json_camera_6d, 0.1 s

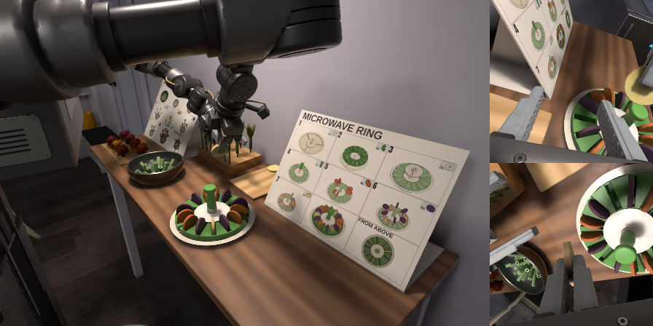R -65 -43 788, -23 66 72, 31 75 -59, 7. L -32 -59 884, 56 70 -45, -77 23 -60, 60. Base. Camera 497, -4 -90 -43
{"right": {"position": [-0.065, -0.043, 0.788], "rotation": [0.923, -0.091, 0.373, 0.311, 0.747, -0.587], "gripper": 0.007}, "left": {"position": [-0.032, -0.059, 0.884], "rotation": [0.315, -0.679, -0.663, -0.767, 0.229, -0.599], "gripper": 0.060}, "base": [0.000, 0.000, 0.000]}

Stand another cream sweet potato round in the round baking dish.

{"right": {"position": [-0.083, -0.036, 0.786], "rotation": [0.964, -0.017, 0.267, 0.203, 0.698, -0.687], "gripper": 0.006}, "left": {"position": [-0.007, -0.064, 0.910], "rotation": [0.425, -0.601, -0.677, -0.727, 0.220, -0.651], "gripper": 0.060}, "base": [0.000, 0.000, 0.000]}
